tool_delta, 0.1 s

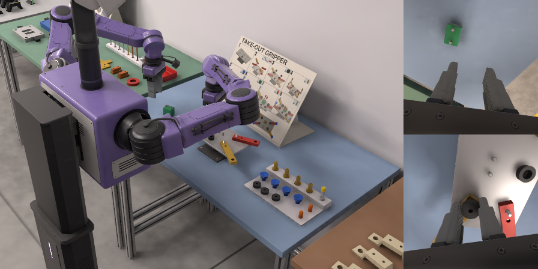R 58 989 1571, 0 100 0, -47 0 -88, 27. L -169 967 1727, 0 100 0, -41 0 -91, 40. Base. Camera 1938, 1 56 83, 100 -1 0

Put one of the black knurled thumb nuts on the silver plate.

R500500501500500563474 L500500500 B500500500
